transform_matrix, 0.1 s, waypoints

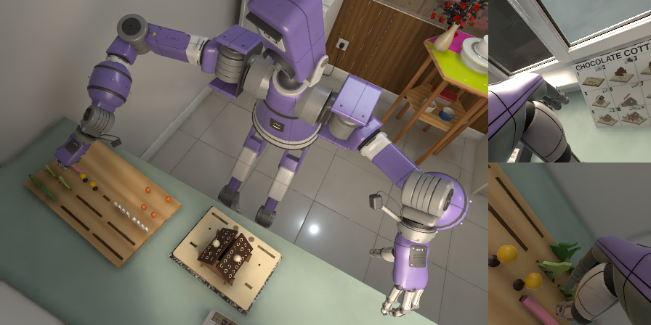R 484 -524 86, -4 -40 -92, 99 -11 1, 10, tips 15 29 125, 15 65 126, 6 43 75, -10 41 66. L 463 399 397, 0 0 -100, -86 -50 0, 96, tips 15 12 123, 21 -106 124, 4 -106 125, -13 -107 122. Base. Camera 802 145 1057, -55 -16 -82, -47 87 14
right matrix: 0.107 0.993 -0.039 0.484 0.911 -0.114 -0.397 -0.524 -0.398 0.007 -0.917 0.086; gripper: 0.010; thumb: 0.015 0.029 0.125; index: 0.015 0.065 0.126; middle: 0.006 0.043 0.075; ring: -0.010 0.041 0.066
left matrix: 0.502 -0.865 0.002 0.463 -0.865 -0.502 -0.004 0.399 0.004 0.000 -1.000 0.397; gripper: 0.096; thumb: 0.015 0.012 0.123; index: 0.021 -0.106 0.124; middle: 0.004 -0.106 0.125; ring: -0.013 -0.107 0.122
base: 0.000 0.000 0.000

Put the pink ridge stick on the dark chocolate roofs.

right matrix: 0.118 0.991 -0.059 0.469 0.894 -0.132 -0.429 -0.557 -0.433 -0.002 -0.901 0.052; thumb: 0.016 0.029 0.125; index: 0.015 0.064 0.126; middle: 0.006 0.044 0.074
left matrix: 0.501 -0.865 0.002 0.463 -0.865 -0.501 -0.001 0.400 0.002 -0.002 -1.000 0.398
base: 0.001 0.001 -0.001
